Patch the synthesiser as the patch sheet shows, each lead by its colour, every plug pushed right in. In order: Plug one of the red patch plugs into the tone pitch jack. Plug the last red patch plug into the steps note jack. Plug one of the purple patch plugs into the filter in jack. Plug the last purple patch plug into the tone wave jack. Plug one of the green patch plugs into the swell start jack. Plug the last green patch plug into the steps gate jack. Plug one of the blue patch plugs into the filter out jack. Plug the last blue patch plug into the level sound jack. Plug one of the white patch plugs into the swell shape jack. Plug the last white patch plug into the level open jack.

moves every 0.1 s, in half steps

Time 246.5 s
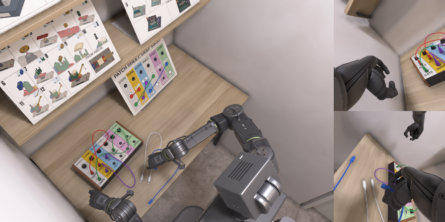C559 R499816362484596522411495454001t515529590i517547592m506538552r491536546l481535542e590760400 L442797318470594515584534458012t514478590i514443592m505463562r492466555l482467550e516799249

R412486528555458534500t501511494i501489493
R404484522553464538500t502514492i501487491r500500501l501500501
R399480513553472540500t502516491i501485490e444518478
R393474502552480542500t503517490i504484489
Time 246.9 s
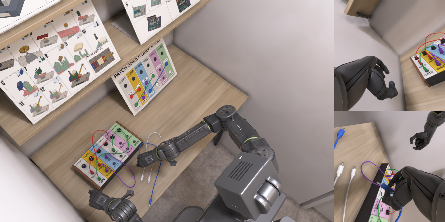C559 R483813367459580543424496435001t516529590i516547591m506538552r491536547l482535543e582761398 L442797318470594515584534458012t514478590i514443592m505463562r492466555l482467550e516799249

R388468491552488542500t502519489i504483488
R387468484548494540500
R390472481545498537500
R401484488538500534500
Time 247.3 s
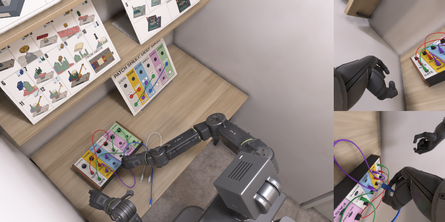C559 R466808367442558558429499430001t516529590i516547591m506538552r491537547l482535543e571767390 L442797318470594515584534458012t514478590i514443592m505463562r492466555l482467550e516799249

R418506498530500526500
R439528506521500518500
R457548514
R471556518
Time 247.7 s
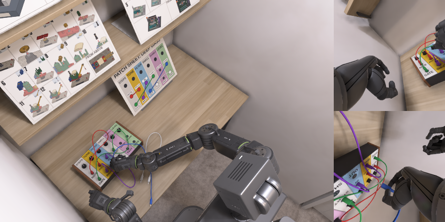C559 R451810367435538566429501430001t516529590i516547591m506538552r491537547l482535543e564773380 L442797318470594515584534458012t514478590i514443592m505463562r492466555l482467550e516799249

R482550516
R491538511499500502500
R498524506
Rt502515491i503486490
